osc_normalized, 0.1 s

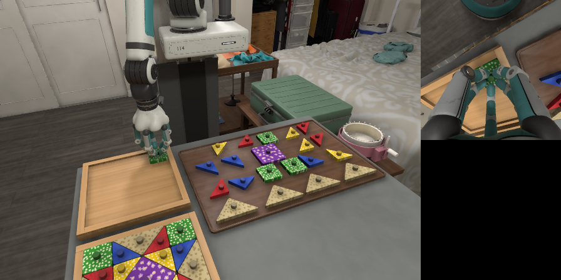R 449 -196 53, 0 0 -100, 98 22 0, 20, tips 0 -18 147, 18 -6 147, 11 15 147, -11 15 147, -16 -5 147. Base. Camera 1124 -172 537, -80 18 -58, 25 97 -4

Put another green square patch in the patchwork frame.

[0.002, 0.019, 0.059, 0.000, 0.000, 0.000, 0.72, 0.000, -0.011, 0.000, 0.008, 0.000, 0.000, 0.000, 0.000, 0.000, -0.006, 0.013, 0.000, -0.011, -0.006, 0.000, 0.000, 0.000, 0.000]
